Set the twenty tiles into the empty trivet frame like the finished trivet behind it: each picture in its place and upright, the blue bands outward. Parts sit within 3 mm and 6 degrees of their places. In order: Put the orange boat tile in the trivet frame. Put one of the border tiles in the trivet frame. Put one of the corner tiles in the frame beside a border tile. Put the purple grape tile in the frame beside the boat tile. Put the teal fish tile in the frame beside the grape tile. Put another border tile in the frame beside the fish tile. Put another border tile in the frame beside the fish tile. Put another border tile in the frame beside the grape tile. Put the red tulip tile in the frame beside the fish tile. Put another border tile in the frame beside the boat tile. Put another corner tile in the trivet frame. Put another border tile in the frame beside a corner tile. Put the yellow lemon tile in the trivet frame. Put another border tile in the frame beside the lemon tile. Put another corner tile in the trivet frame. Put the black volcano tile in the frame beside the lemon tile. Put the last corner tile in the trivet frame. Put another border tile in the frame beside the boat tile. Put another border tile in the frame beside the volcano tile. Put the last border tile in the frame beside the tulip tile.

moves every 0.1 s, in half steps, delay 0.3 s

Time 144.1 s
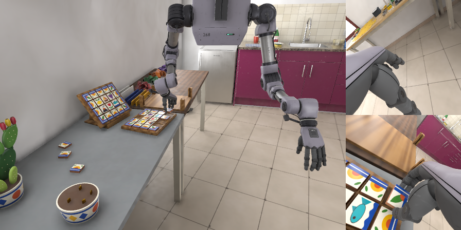C524 R487650613501600499545500589043t515517624i523575625m505575625r488543556l472540551e494566657 L629645458500600500512500599096t515512623i526395624m505394625r484394622l460398603e628592562

hold
R502516501489500506500t501511498i500494499m500495499
R501530503478500511500t500504500i500498500m500498500
R502526505484500509500t500499500i500501500m500501500
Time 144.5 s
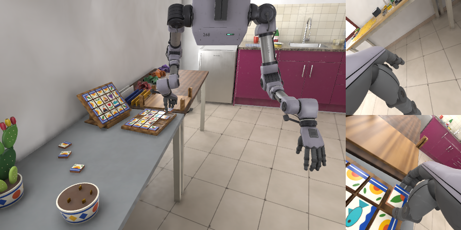C524 R488651614500600500541500591043t515517624i523575625m505575625r488543556l472540551e500566657 L629645458500600500512500599096t515512623i526395624m505394625r484394622l460398603e628592562

R499516502
R499508497
R499504497t501500500i500501500m500501500
Rt500498500i500503500m500503500
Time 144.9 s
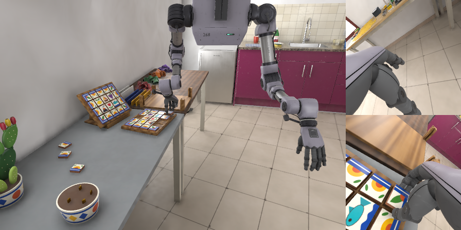C524 R488656615495599490541512591046t515515625i523576626m505576625r488543556l472540551e504564659 L629645458500600500512500599096t515512623i526395624m505394625r484394622l460398603e628592562

R500502500t500494500i501508500m500506500r500499502l500499502
Ri501509500r500499505l500499504
Rt500497500i501509500m500505500r500499505l500499504
Ri501507500r500499505l500499505
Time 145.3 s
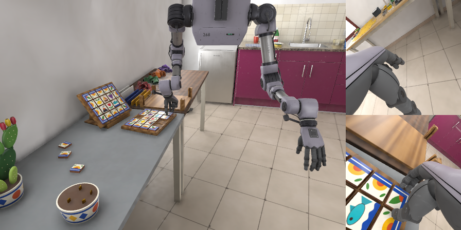C524 R488657614495599490541512591048t515514624i523577625m505578625r488543556l472540551e505565659 L629645458500600500512500599096t515512623i526395624m505394625r484394622l460398603e628592562

Ri501506500m500503500r500499505l500499504
Rr500499505l500499504
hold
hold
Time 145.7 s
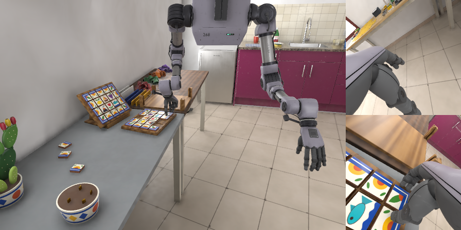C524 R488656614495599490541512591058t515510624i524583625m505583625r489541562l473538557e505565659 L629645458500600500512500599096t515512623i526395624m505394625r484394622l460398603e628592562

Ri500503500
Ri500502500m500500501
hold
R502492501506500496500i500501500
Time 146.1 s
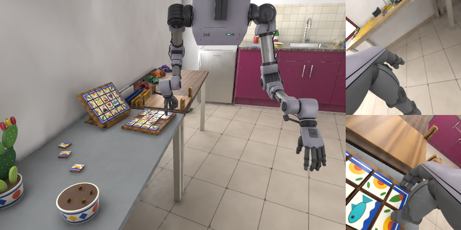C524 R488656614495599490541511591059t515510624i524585625m505584625r489540566l473538560e505565659 L629645458500600500512500599096t515512623i526395624m505394625r484394622l460398603e628592562

R499476497517500490500t500499500i500501500m500502501
R498464495516500491500t500496500i500501500m500503500
R499462497508500497500
R501474503m500502499
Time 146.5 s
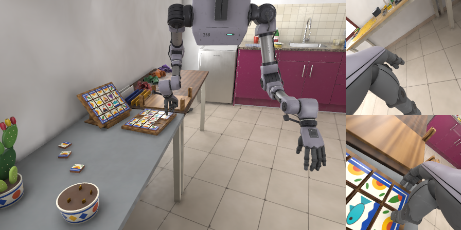C524 R488655615497600494541507591060t515510624i524586625m505584626r489540566l473538560e504565659 L630645458500600500512500599096t515512623i526395624m505394625r484394622l460398603e628592562

Rt500499500
hold
hold
hold
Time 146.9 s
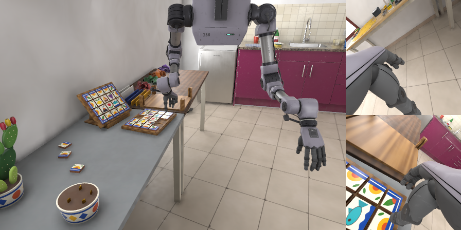C524 R488648614500600499541501591065t515507624i524587625m505587625r489540566l473538560e500565658 L629645458500600500512500599096t515512623i526395624m505394625r484394622l460398603e628592562

B503498495
B510494484
B518488470
B526483456
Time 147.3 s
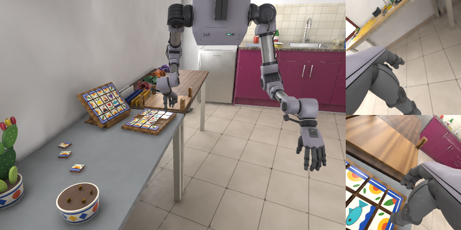C524 R488649614500600499541501591066t515507624i524587625m505587625r489540566l473538560e500565658 L629645458500600500512500599096t515512623i526395624m505394625r484394622l460398603e628592562

B531479445
B536475436
B539472430
B540471428
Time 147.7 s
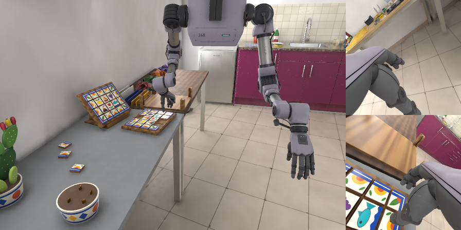C524 R483649614500600499550501586066t515506624i524587625m505587625r489540566l473538560e500565657 L607645443500600500522500597096t515512623i526395624m505394625r484394622l460398603e619592550

B540471428
B537473434
B535476439
B529480449
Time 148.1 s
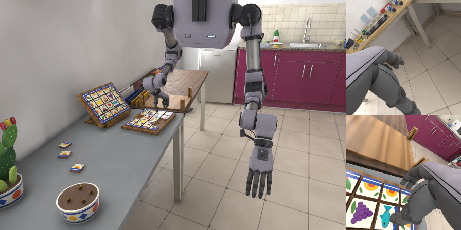C524 R474649614499600499568501574066t515506624i524587625m505587625r489540566l473538560e499565653 L558645421500600500543500590096t515512623i526395624m505394625r484394622l460398603e593592524

B523485460
B515490473
B507495488
hold
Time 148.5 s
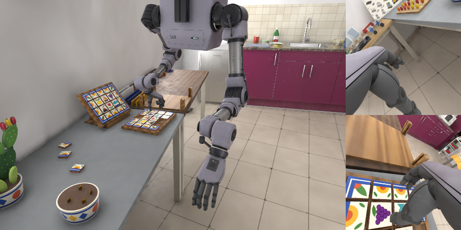C524 R466649616499600499579501561066t515506624i524587625m505587625r489540566l473538560e498565650 L516645411500600500558500582096t515512623i526395624m505394625r484394622l460398603e566592505

hold
hold
hold
hold
